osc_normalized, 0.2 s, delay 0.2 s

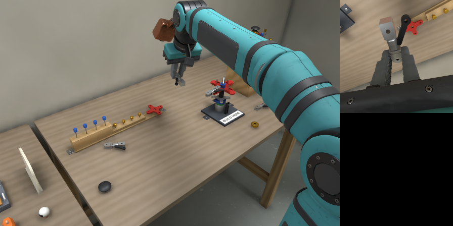R 602 -189 1066, 31 -9 -95, 32 95 1, 17. Camera 0 378 1499, 60 -54 -59, -66 -76 2

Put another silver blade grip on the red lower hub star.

[-0.075, -0.338, -0.005, -0.014, -0.013, -0.493, 0.99]
